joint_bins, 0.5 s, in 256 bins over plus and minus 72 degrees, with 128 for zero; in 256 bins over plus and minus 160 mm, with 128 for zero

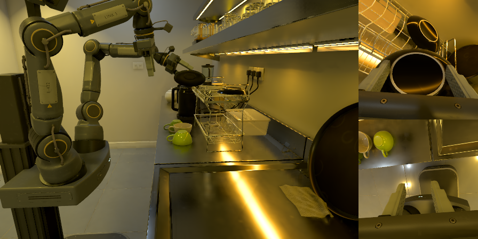R joints -38 13 -5 66 -8 98 35, 407 -80 401, 13 24 -96, -6 -97 -25, 40. L joints 38 4 49 93 -26 27 -137, 576 222 372, 86 -17 -49, 15 -82 55, 90. Torso joints 479. Camera 463 -937 446, 5 96 -27, 100 -6 -1

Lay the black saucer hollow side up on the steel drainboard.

137 125 126 129 144 104 126 94 119 125 135 152 162 103 147 186 128
